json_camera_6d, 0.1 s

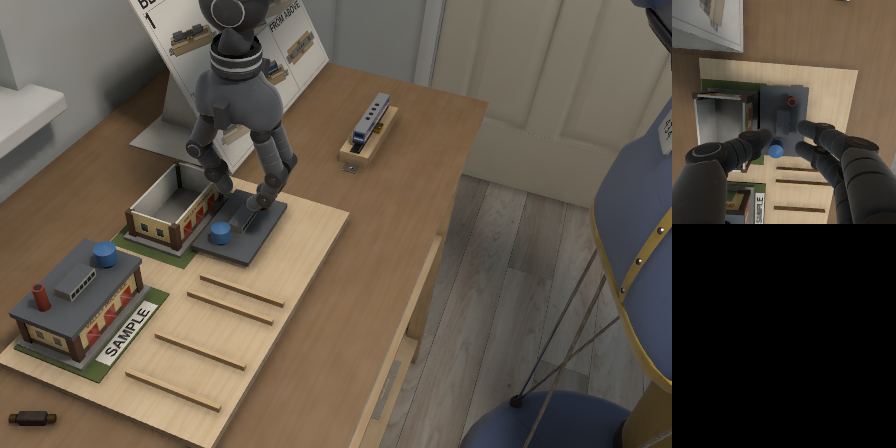R -127 -50 900, -6 74 67, 93 28 -22, 30, tips 0 -26 176, 15 26 178, -15 26 178. Camera 667, 6 -74 -67
{"arm": {"position": [-0.127, -0.050, 0.900], "rotation": [0.354, -0.613, 0.706, 0.933, 0.283, -0.223], "gripper": 0.030, "thumb": [0.000, -0.026, 0.176], "index": [0.015, 0.026, 0.178], "middle": [-0.015, 0.026, 0.178]}}

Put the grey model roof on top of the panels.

{"arm": {"position": [-0.127, -0.045, 0.904], "rotation": [0.355, -0.613, 0.706, 0.933, 0.283, -0.223], "gripper": 0.030, "thumb": [0.000, -0.027, 0.176], "index": [0.015, 0.025, 0.178], "middle": [-0.015, 0.026, 0.178]}}
